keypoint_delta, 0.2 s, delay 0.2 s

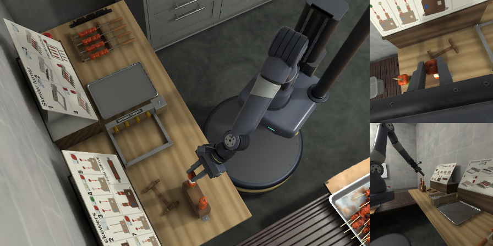R 49 1382 386, -62 72 -33, -46 0 89, 24. Base. Camera 1621, 1 92 39, 100 -2 0

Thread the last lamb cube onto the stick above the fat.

R499540500498500506504500495 B500500500
